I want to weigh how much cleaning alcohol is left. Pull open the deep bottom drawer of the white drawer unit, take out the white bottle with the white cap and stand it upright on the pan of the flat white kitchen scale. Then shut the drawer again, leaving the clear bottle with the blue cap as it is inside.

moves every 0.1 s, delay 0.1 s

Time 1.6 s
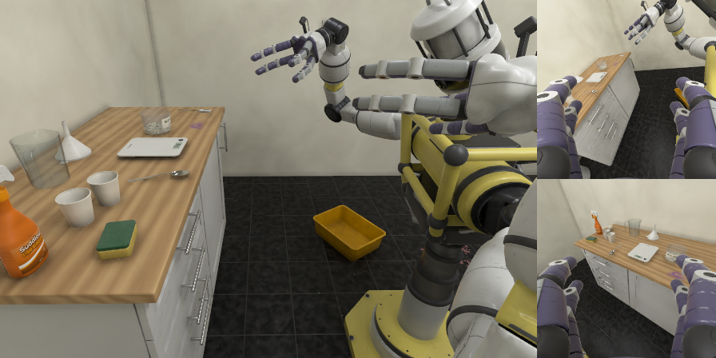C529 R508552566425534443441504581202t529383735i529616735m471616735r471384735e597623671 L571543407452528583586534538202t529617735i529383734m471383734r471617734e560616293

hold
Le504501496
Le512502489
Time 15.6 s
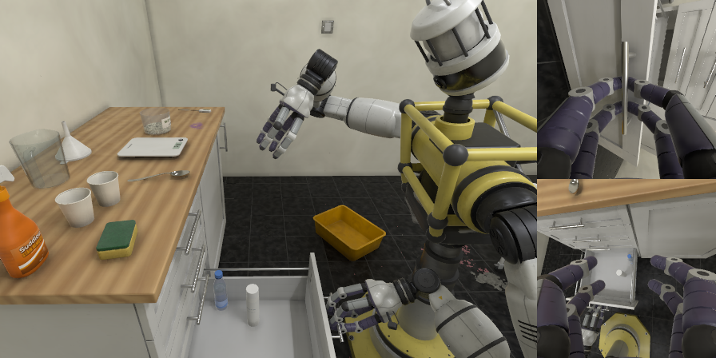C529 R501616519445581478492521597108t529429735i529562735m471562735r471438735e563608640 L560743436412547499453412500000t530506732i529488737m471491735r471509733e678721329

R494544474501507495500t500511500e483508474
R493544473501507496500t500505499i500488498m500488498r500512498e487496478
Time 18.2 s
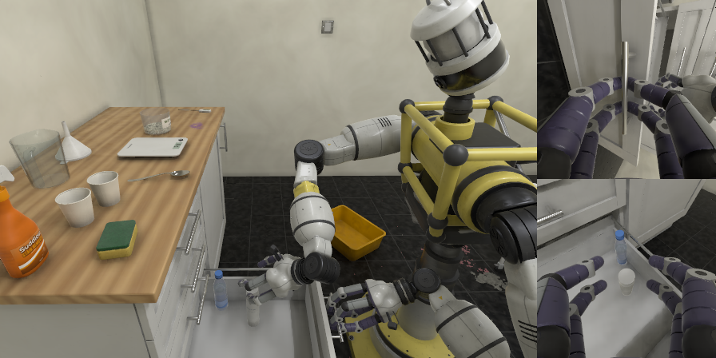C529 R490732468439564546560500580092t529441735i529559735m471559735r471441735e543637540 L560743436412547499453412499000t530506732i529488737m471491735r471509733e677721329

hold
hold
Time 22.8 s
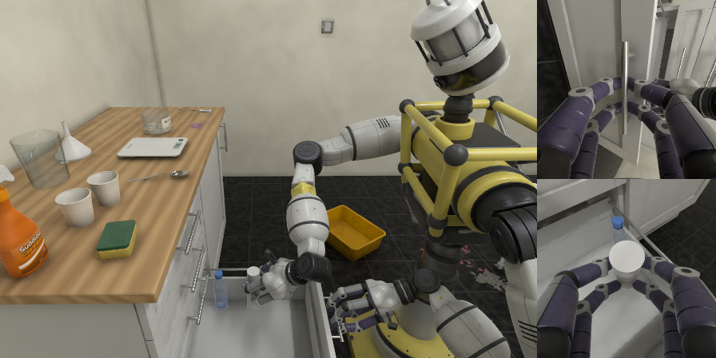C529 R488739472441570540556500583036t530470734i529532735m471526733r471475733e541637548 L560743436412547499453412499000t530506732i529488737m471491735r471509733e677721329

R494448509500497498500
R494446509500497498500
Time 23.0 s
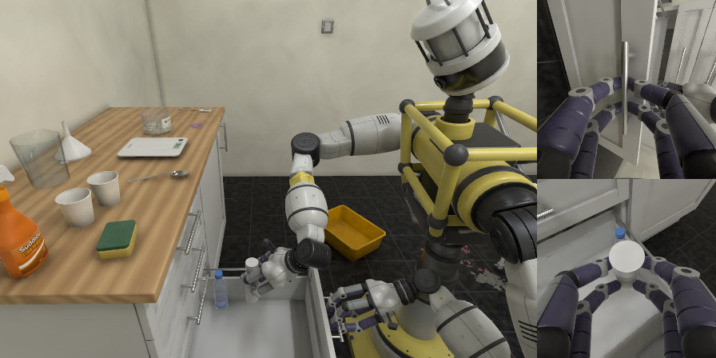C529 R487731473441571537553500585036t530470734i529532735m471526733r471475733e540633551 L560743436412547499453412499000t530506732i529488737m471491735r471509733e677721329

R494446508501497499500
R493446510501497500500e497470519
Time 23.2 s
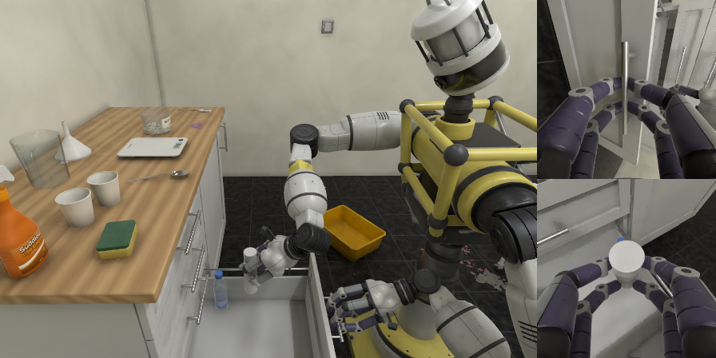C529 R486719475440572535551500586036t530470734i529532735m471526733r471475733e539626556 L560743436412547499453412499000t530506732i529488737m471491735r471509733e677721329

R494446509501497500500 L501501500
R494447510501497500500
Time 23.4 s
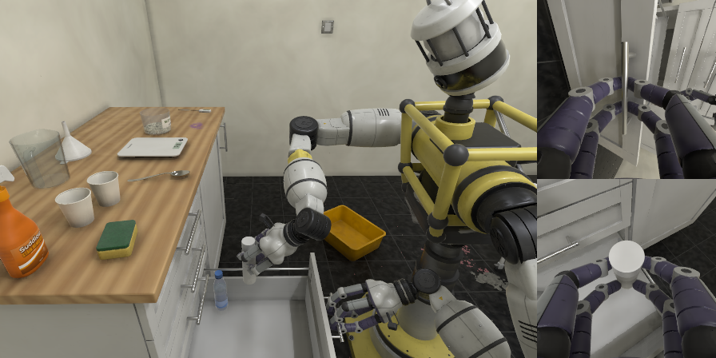C529 R484705477439572533547500588036t530470734i529532735m471526733r471475733e538616564 L560743436412547499453412499000t530506732i529488737m471491735r471509733e677721329

R493446510502497500500
R494447509501497500500
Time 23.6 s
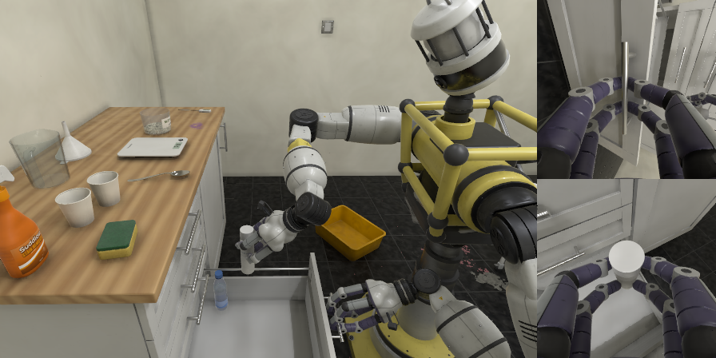C529 R483696479438572532545500589036t530470734i529532735m471526733r471475733e538612566 L560743436412547499453412499000t530506732i529488737m471491735r471509733e677721329

R494446509501497500500
R494446510501497500500
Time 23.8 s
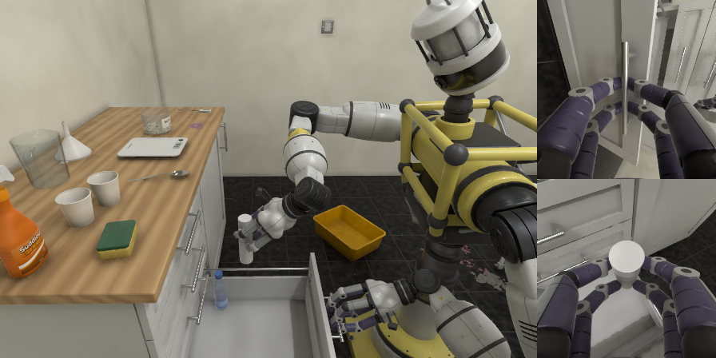C529 R482681481437572530542499591036t530470734i529532735m471526733r471475733e539601572 L560743436412547499453412499000t530506732i529488737m471491735r471509733e677721329

R493447510501496500500
R493447510500496500500
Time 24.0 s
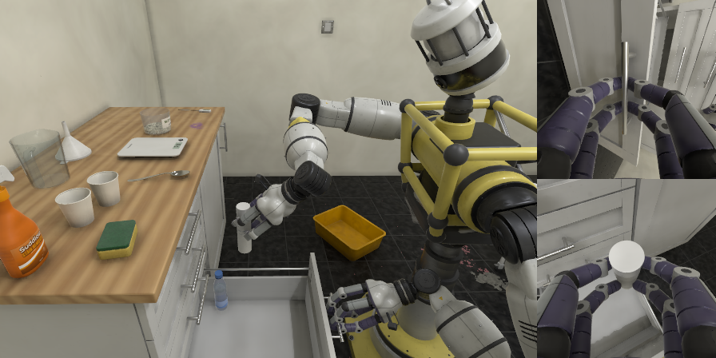C529 R481673483436572528540499592036t530470734i529532735m471526733r471475733e539598575 L560743436412547499453412499000t530506732i529488737m471491735r471509733e677721329

R493445510500496500500
R494446510501496500500
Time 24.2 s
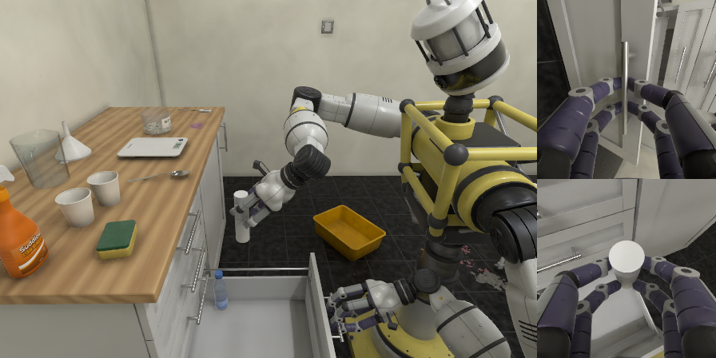C529 R479661485436572526536499593036t530470734i529532735m471526733r471475733e540591579 L560743436412547499453412499000t530506732i529488737m471491735r471509733e677721329

R493446510501496500500
R492446511500496501500
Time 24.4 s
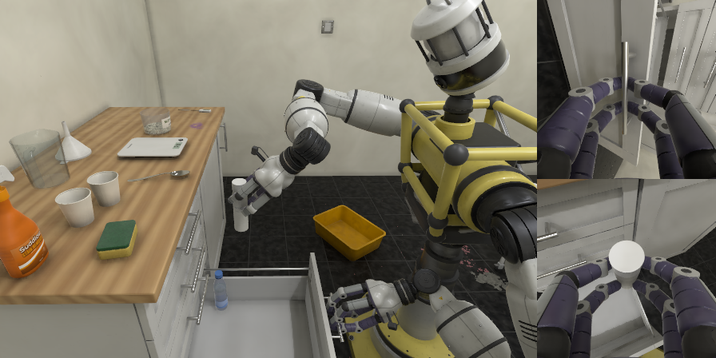C529 R478650487435572524533498595036t530470734i529532735m471526733r471475733e542585583 L560743436412547499453412499000t530506732i529488737m471491735r471509733e677721329

R492447511500496501500m500485495r500515495
R492446512500495501500
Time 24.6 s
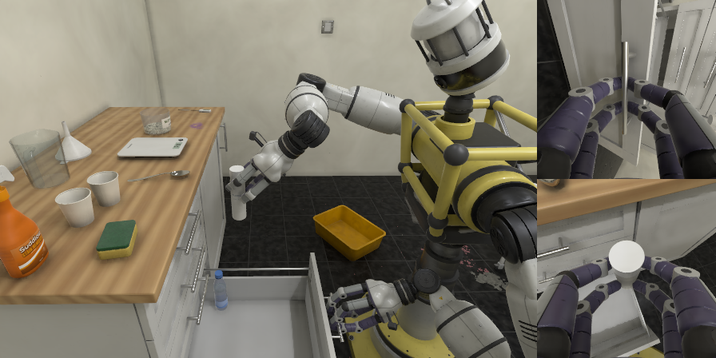C529 R475635490434572521529499596036t530470734i529532735m471526733r471475733e545576589 L560743436412547499453412499000t530506732i529488737m471491735r471509733e677721329

R492447511500495500500
R490448512500496500500
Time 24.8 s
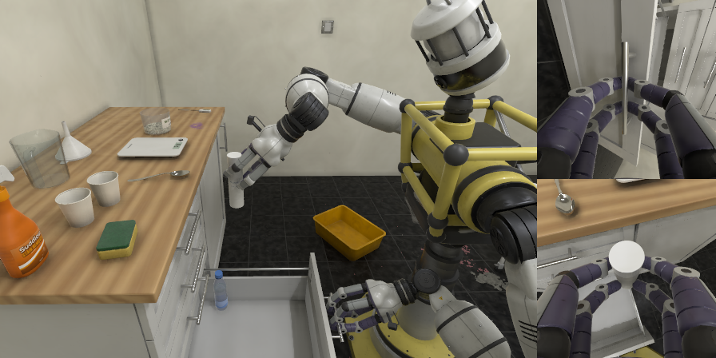C529 R474626492433572518525499597036t530470734i529532735m471526734r471476733e547574592 L560743436412547499453412499000t530506732i529488737m471491735r471509733e677721329

R489449511500496501500
R487447512500495501500
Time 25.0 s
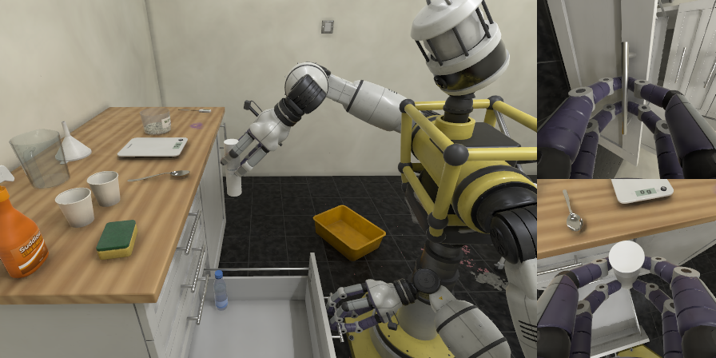C529 R472615494433573516522499597036t530470734i529532735m471526734r471476733e549569595 L560744436412547499453412499000t530506732i529488737m471491735r471509733e677721329

R485448512500495501500
R481451512500494501500
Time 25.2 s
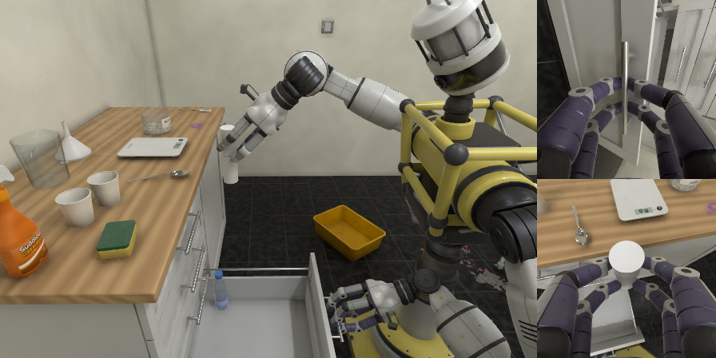C529 R469604496433573513518498598036t530470734i529532735m471526734r471476733e552564597 L560743436412547499453412499000t530506732i529488737m471491735r471509733e677721329

R477454513500494502500
R472457514500494502500
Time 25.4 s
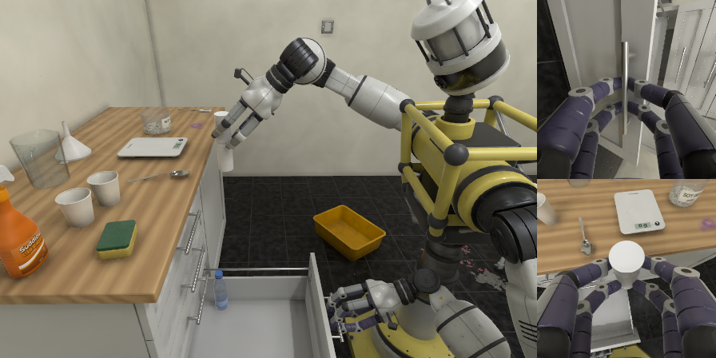C529 R465593499433573510513498599036t530470734i529532735m471526734r471476733e554561599 L560743436412547499453412499000t530506732i529488737m471491735r471509733e677721329

R467458514500494502500
R461463515500494502500
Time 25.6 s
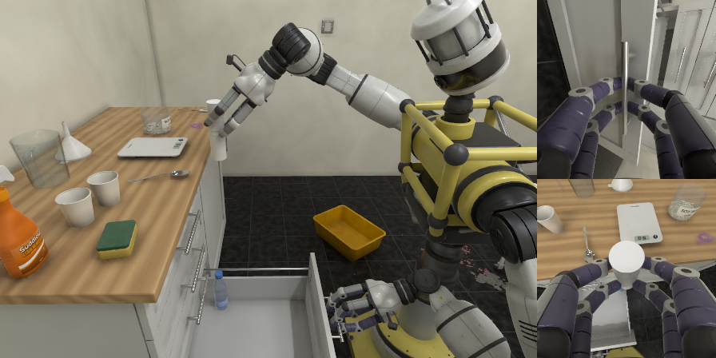C529 R458584502432573507509498600036t530470734i529532735m471526734r471476733e555558600 L560743436412547499453412499000t530506732i529488737m471491735r471509733e677721329

R458471515499494502500
R453478516499494503500
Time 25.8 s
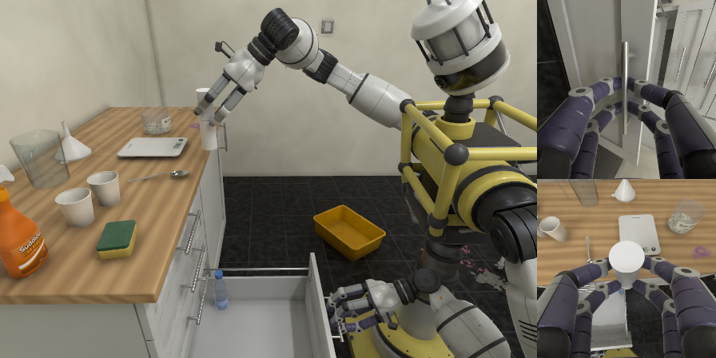C529 R450576505433574504504498600036t530470734i529532735m471526734r471476733e556557600 L560743436412547499453412499000t530506732i529488737m471491735r471509733e678721329

R451483515500494503500
R450489514500495504500
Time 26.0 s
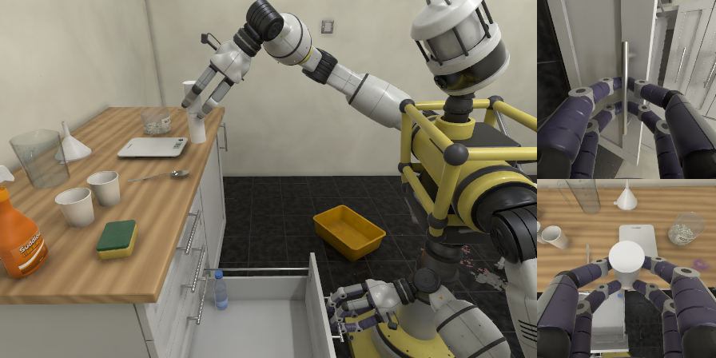C529 R436571509433574500498498600036t530470734i529532735m471526734r471476733e555557597 L560743436412547499453412500000t530506732i529488737m471491735r471509733e678721329

R449494514499495504500
R448498515499495504500
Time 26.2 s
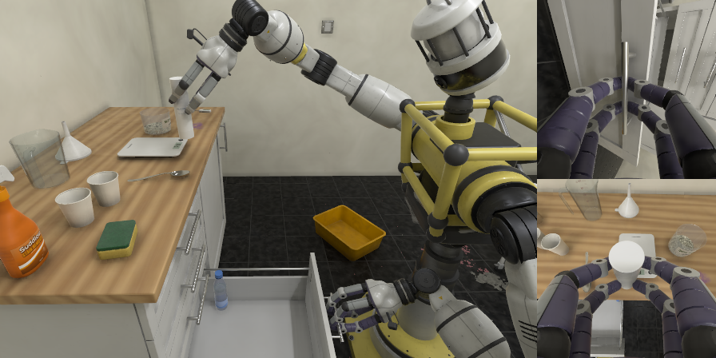C529 R426570512433574497494499600036t530470734i529532735m471526734r471476733e553558593 L560743436412547499453412499000t530506732i529488737m471491735r471509733e678721329

R446499514500496504500
R448501512500496504500
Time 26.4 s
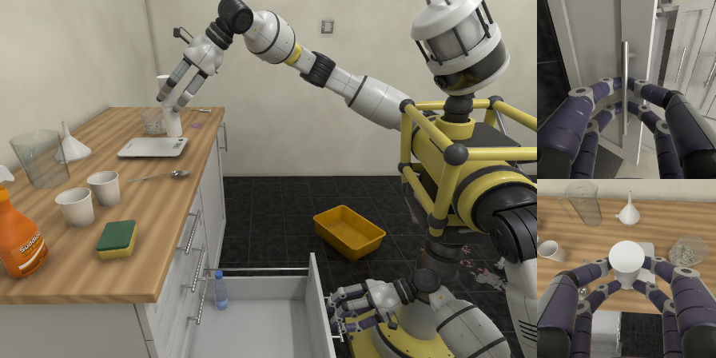C529 R417569514433574494491500600036t530470734i529532735m471526734r471476733e552559591 L560744436412547499453412500000t530506732i529488737m471491735r471509733e678721329

R451503511500496504500
R459503511501497504500
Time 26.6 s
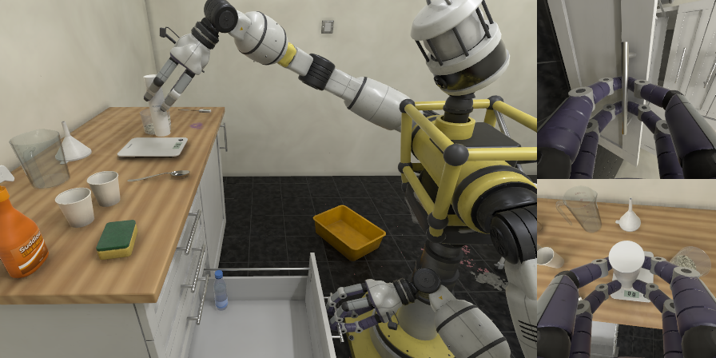C529 R406570516434575491486500599036t530470734i529532735m471526734r471476733e550560583 L560744436412547499453412499000t530506732i529488737m471491735r471509733e678721329

R467502508501499505500
R477500504501500505500
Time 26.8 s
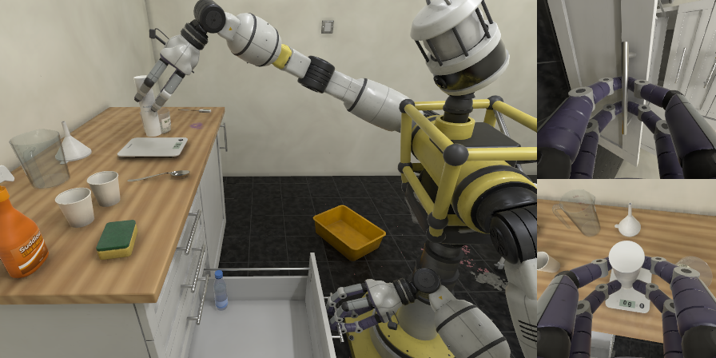C529 R398571519434574488483500599036t530470734i529532735m471526734r471476733e549561575 L560744436412547499453412499000t530506732i529488737m471491735r471509733e678721329

R485500504
R493499501501501503500
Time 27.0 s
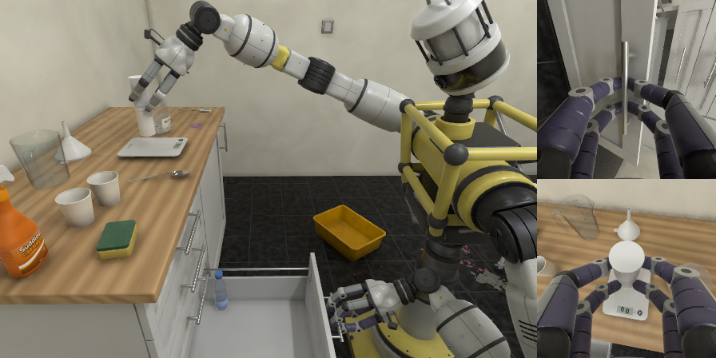C529 R393571520433573488482500598036t530470734i529532735m471526734r471476733e548561569 L560744436412547499453412499000t530506732i529488737m471491735r471509733e678721329

hold
hold
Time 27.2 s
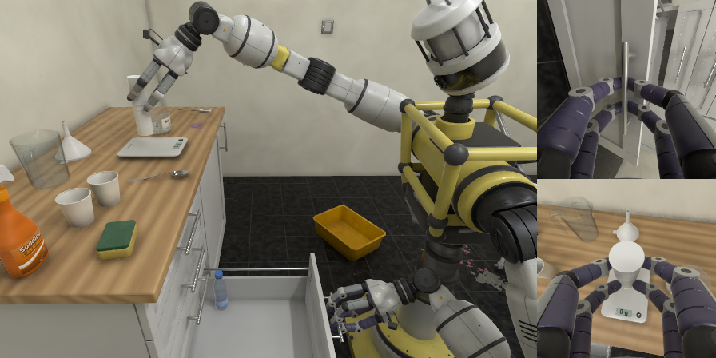C529 R392571520432573488483499598036t530470734i529532735m471526734r471476733e548561568 L560743436412547499453412499000t530506732i529488737m471491735r471509733e678721329

hold
hold
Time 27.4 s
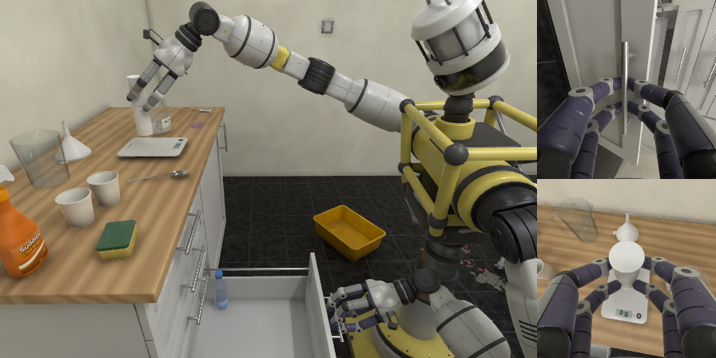C529 R392571520432572489483499599036t530470734i529532735m471526734r471476733e548562569 L560743436412547499453412499000t530506732i529488737m471491735r471509733e677721329

hold
R500505501
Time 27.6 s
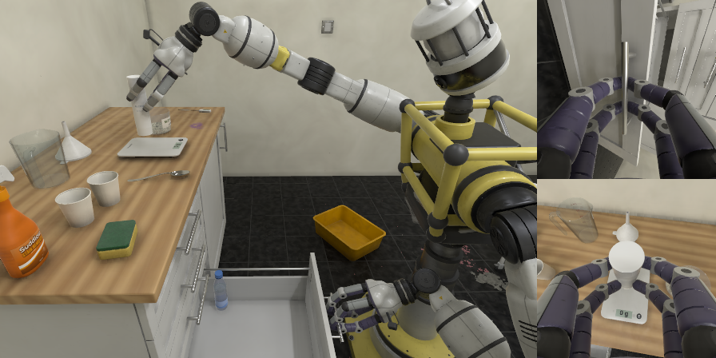C529 R392571520431572489483499599036t530470734i529532735m471526734r471476733e548562570 L560743436412547499453412499000t530506732i529488737m471491735r471509733e677721329

R501510502500500499500
R502517503
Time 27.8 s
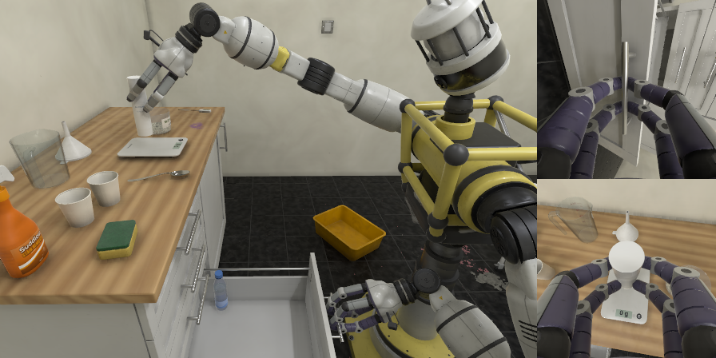C529 R392572520431572489483499599036t530470734i529532735m471526734r471476733e548562570 L560743436412547499453412499000t530506732i529488737m471491735r471509733e677721329

R502519502500500498500
R501518502
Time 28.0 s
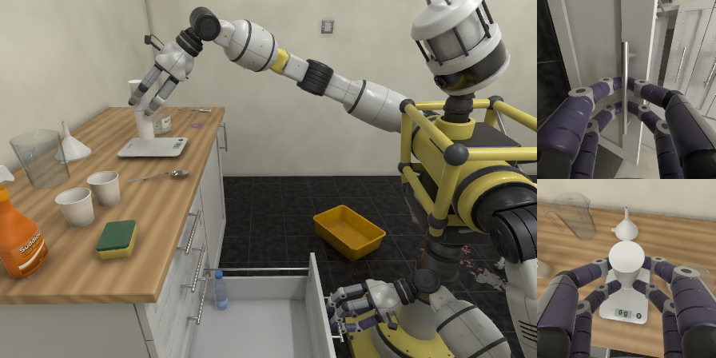C529 R393576521432573490484499599036t530470734i529532735m471526734r471476733e547564573 L560743436412547499453412499000t530506732i529488737m471491735r471509733e677721329

R501514501
R502510501
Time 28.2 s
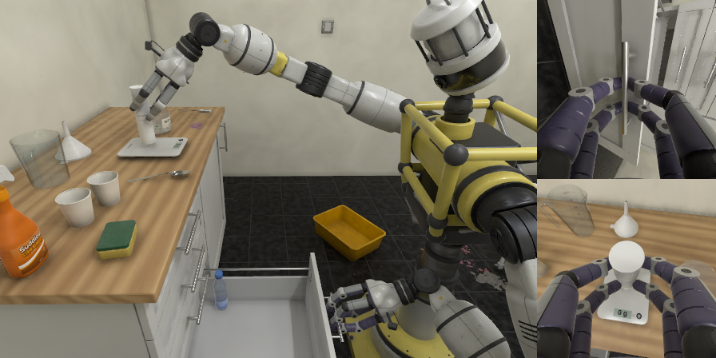C529 R393580521433573490484499599036t530470734i529532735m471526734r471476733e547567577 L560743436412547499453412499000t530506732i529488737m471491735r471509733e677721329

R501509500t500517494r500514495
R500507500499499499500
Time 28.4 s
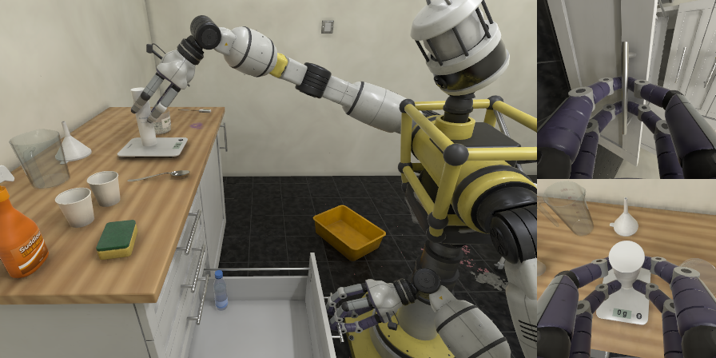C529 R393582521433573490484499599036t530470734i529532735m471526734r471476733e547567578 L560744436412547499453412499000t530506732i529488737m471491735r471509733e677721329

R500503501
hold
